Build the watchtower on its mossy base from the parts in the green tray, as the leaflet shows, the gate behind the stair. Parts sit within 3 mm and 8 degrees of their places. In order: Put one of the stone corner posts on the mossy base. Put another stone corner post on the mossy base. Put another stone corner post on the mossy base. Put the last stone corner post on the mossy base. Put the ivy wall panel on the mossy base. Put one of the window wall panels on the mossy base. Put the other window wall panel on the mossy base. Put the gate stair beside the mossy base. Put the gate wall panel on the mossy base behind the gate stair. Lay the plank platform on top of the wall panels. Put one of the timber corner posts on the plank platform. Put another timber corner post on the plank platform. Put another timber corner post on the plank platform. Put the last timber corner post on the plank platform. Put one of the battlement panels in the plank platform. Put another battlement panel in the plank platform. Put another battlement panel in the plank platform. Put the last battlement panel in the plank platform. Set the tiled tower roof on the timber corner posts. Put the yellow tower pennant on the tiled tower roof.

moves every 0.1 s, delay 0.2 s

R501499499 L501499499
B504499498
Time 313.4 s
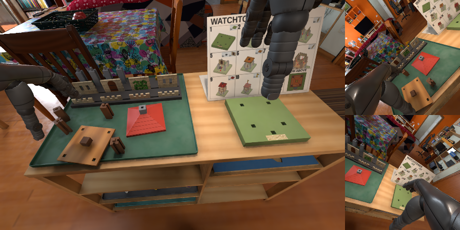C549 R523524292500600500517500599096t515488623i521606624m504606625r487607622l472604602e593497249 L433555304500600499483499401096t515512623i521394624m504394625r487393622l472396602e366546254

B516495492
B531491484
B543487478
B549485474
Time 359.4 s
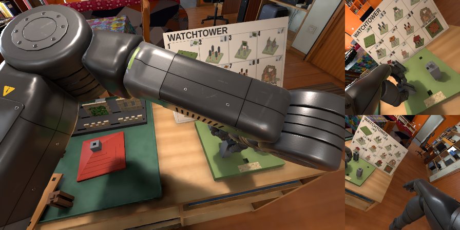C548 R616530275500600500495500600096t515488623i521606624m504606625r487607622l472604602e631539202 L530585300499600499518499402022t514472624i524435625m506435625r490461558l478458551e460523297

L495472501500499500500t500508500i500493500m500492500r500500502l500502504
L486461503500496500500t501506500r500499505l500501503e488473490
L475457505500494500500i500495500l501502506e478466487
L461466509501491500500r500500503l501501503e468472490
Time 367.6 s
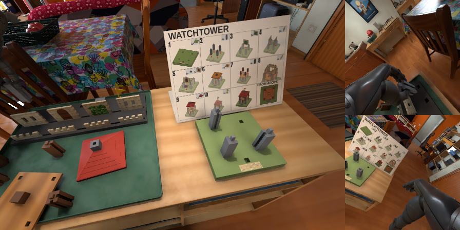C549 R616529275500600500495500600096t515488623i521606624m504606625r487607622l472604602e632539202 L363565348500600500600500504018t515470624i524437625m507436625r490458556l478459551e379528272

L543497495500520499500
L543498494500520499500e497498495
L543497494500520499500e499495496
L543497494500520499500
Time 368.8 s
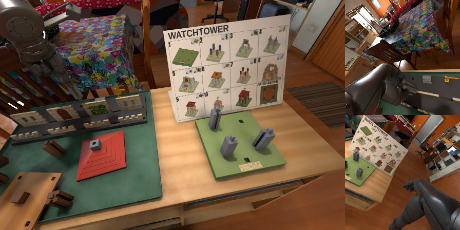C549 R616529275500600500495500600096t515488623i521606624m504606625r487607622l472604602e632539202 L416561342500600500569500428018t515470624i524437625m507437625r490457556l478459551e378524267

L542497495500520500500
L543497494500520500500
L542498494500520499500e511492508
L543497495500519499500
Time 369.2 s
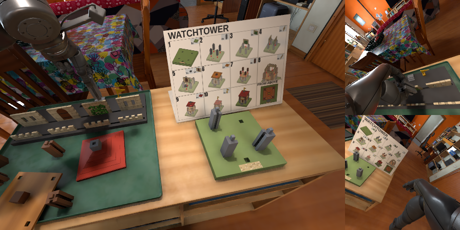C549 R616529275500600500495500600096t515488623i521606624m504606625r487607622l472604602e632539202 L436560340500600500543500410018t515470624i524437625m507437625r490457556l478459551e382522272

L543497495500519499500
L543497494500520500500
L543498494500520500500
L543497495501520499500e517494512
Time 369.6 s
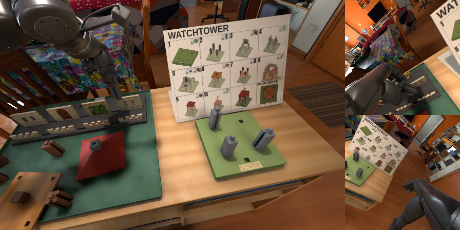C549 R616529275500600500495500600096t515488623i521606624m504606625r487607622l472604602e632539202 L452560339500600500520500402018t515470624i524437625m507436625r490457556l478459551e386519275

L543497495501520499500e517495512
L542497494500520499500e518495512
L541498494500520500500e519497513
L542497495500520500500e520497513
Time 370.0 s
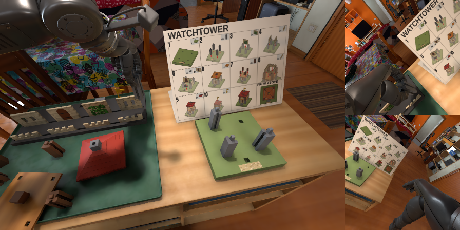C549 R616529275500600500495500600096t515488623i521606624m504606625r487607622l472604602e632539202 L470559337500600500491500400018t515470624i524437625m507436625r490457556l478459551e393517280

L542498495500520500500e522499514
L543497495500519499500e523500514
L542497495501519499500e524501514
L542497494501520499500e526500513
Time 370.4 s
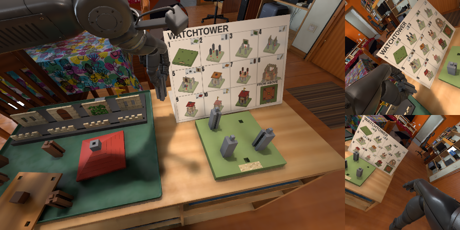C549 R616529275500600500495500600096t515488623i521606624m504606625r487607622l472604602e632539202 L488559335500600500463500407018t515470624i524437625m507436625r490457556l478459551e402515285

L541497494501520500500
L542497494500520500500
L542497495500519499500
L543497495500519499500
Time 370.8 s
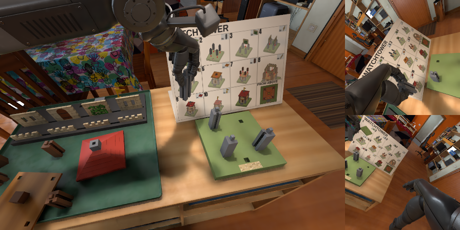C549 R616529275500600500495500600096t515488623i521606624m504606625r487607622l472604602e632539202 L508558332500600501436500423018t515470624i524437625m507436625r490457556l478459551e416516292

L542497495500519500500i499507498m499510496
L542497494500520500500e537507510
L542498494501520500500e538507508
L543498494501520499500e539510507
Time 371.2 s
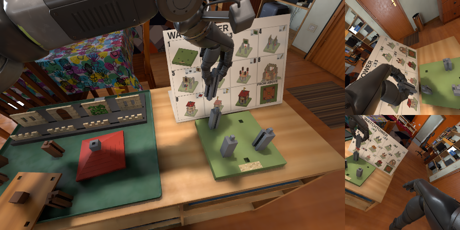C549 R616529275500600500495500600096t515488623i521606624m504606625r487607622l472604602e631539202 L526557330500600500418500443018t515470624i524437625m506437625r490457556l478459551e430519297

L542501494500519499500e542512506
L541511495500519500500
L537524495501518500500
L526538496501513500500
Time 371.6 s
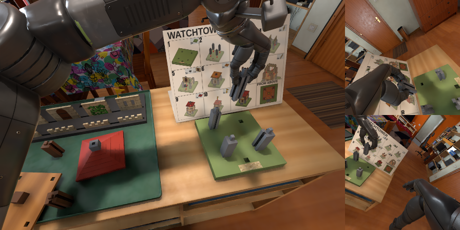C549 R616529275500600500495500600096t515488623i521606624m504606625r487607622l472604602e631539202 L543559329500600501405500468018t515470624i524437625m506437625r490457556l478459551e446523300

L514543498500507499500
L505539499500503499500
L501529499e501514503
L499514498
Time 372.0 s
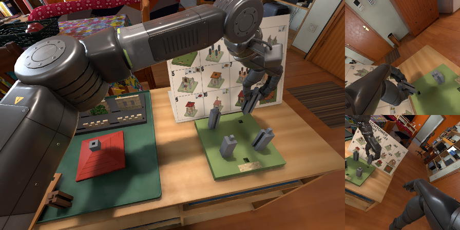C549 R615529275500600500495500600096t515488623i521606624m504606625r487607622l472604602e631539202 L551575328500600500402500481018t515470624i524437625m506437625r490457556l478459551e453535302

L499504499
hold
hold
hold
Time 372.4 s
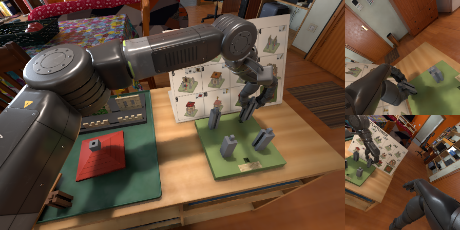C549 R615529275500600500495500600096t515488623i521606624m504606625r487607622l472604602e631539202 L552579328500600501402501481018t515470624i524437625m506437625r490457556l478459551e452536302

hold
hold
L497498499
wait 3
Lm499510495r500502501
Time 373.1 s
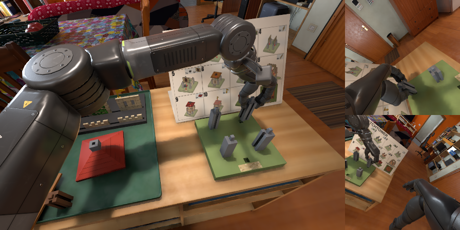C549 R615529275500600500495500600096t515488623i521606624m504606625r487607622l472604602e631539202 L551579328500600501402501481018t515470624i524437625m506437625r490457556l478459551e452535302

hold
hold
Lr500502501
hold
Lr500502501
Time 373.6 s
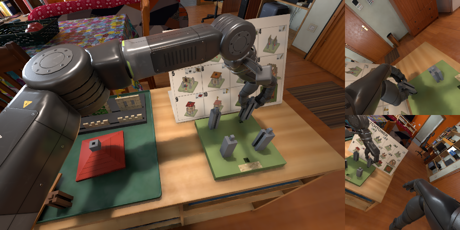C549 R615529275500600500495500600096t515488623i521606624m504606625r487607622l472604602e631539202 L551579328500600501402501481018t515470624i524437625m505437625r490460557l478459551e452535302

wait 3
L499499500499500500500
L498500501497500500500
L498502501497501501500
L498503500
L499504499500500500500
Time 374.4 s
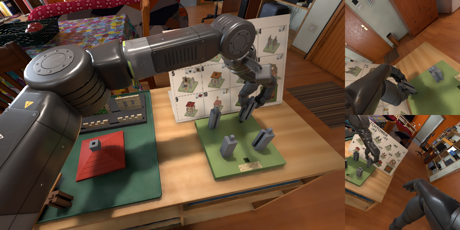C549 R615529275500600500495500600096t515488623i521606624m504606625r487607622l472604602e631539202 L551579328500600499402500481018t515470624i524437625m505437625r490461558l478459551e452536302

L498505499
L498505500
L499505500
L499505499
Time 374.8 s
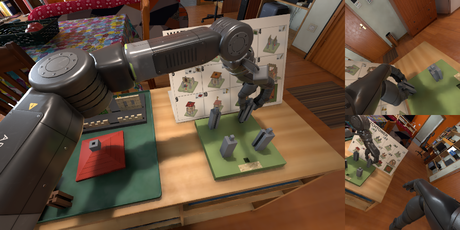C549 R615529275500600500495500600096t515488623i521606624m504606625r487607622l472604602e631539202 L551581328500600498402499482018t515470624i524437625m505437625r490461558l478459551e453537303

L499505498
L499504499
L499502500
hold
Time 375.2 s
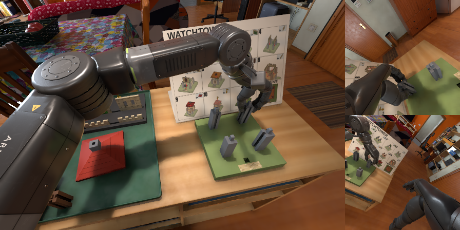C549 R615529275500600500495500600096t515488623i521606624m504606625r487607622l472604602e631539202 L551584328500600498402499482018t515470624i524437625m505437625r490461558l478459551e452539303

hold
Lt501492498i499504499m500505498
L499499499t500499500i500500501m500501500
L499498499t500501500i500499500m500499500
Lt500501500i500498500m500498500
L499498499t500502500i500498500m500498500
L499495499t500502500i500497500m500497500
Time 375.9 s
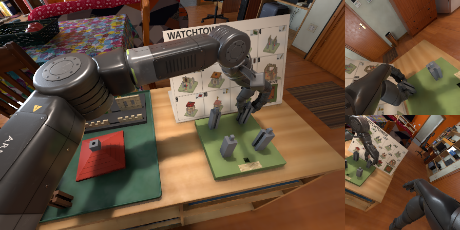C549 R616529275500600500495500600096t515488623i521606624m504606625r487607622l472604602e631539202 L551584328500600498402499482021t515472624i524436626m505436625r490461558l478459551e453539303

L499484499t500508500i500491500m500492500r500500503l500500502
L498471499t500507500l500501503
L494458500500499500500m501494500r500498505l501502506e502479496
L488451500500496500500r500499504l500501503e496473495
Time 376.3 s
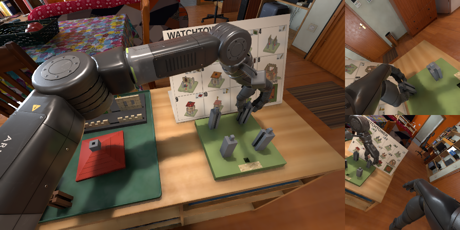C549 R616529275500600500495500600096t515488623i521606624m504606625r487607622l472604602e631539202 L551582328500600498402499482028t515475624i524432626m505432625r490461558l478459551e453538303

L474455503500491500500e480472495
L460467504500487500500r500500502l500500502
L448483506500483500500r500500502
L444496506500481500500
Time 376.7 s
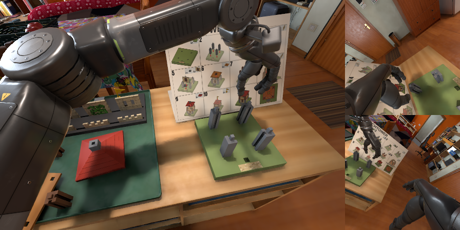C549 R615529275500600500495500600096t515488623i521606624m504606625r487607622l472604602e631539202 L546565329500600498403499476039t515480624i524426626m506426625r490460563l478460556e449528301

L444504507500481501500l500500502e450492492
L444506507500481501500r500499501
L445507506500481501500
L443507506500480501500l501501501
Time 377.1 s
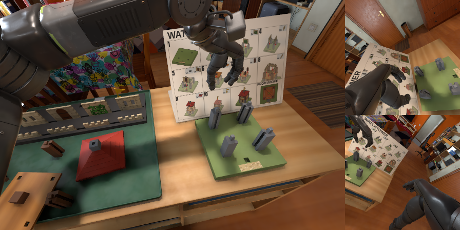C549 R616529275500600500495500600096t515488623i521606624m504606625r487607622l472604602e632539202 L522562332500600498414499449039t515480624i524426626m506426625r490460565l478460558e423522297

L444507506501481501500e459499484
L443507507501481500500e460500482
L444507506500481500500e462503481
L443508506500481501500e465505481
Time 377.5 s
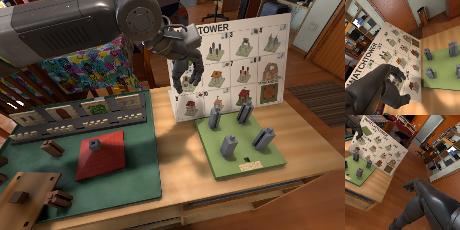C549 R616529275500600500495500600096t515488623i521606624m504606625r487607622l472604602e632539202 L499565335500600499431499428039t515480624i524426626m506426625r490460566l479461560e405523291

L444508507500481501500e468507481
L445506507500481500500e470507480
L443507506500481500500e471511480
L444507506500481501500e474510480
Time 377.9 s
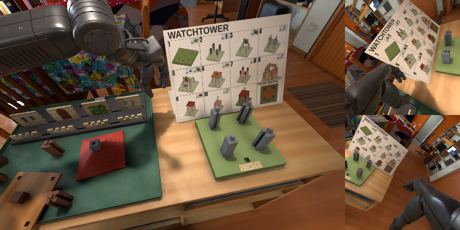C549 R616529275500600500495500600096t515488623i521606624m504606625r487607622l472604602e632539202 L476569338500600499454499411039t515480624i524426626m506426625r490460566l479461560e391525282

L443508507500480501500e475510479
L445508506500481501500e478511480
L444507506501481500500e480512480
L445507507501481500500e481512480
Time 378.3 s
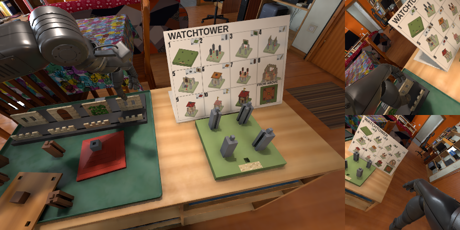C549 R616529275500600500495500600096t515488623i521606624m504606625r487607622l472604602e632539202 L454573341500600499480499402039t515480624i524426626m506426625r490460566l479461560e380530274

L446508507501481500500
L450510506500483501500
L462512503500487501500
L475511502500492501500
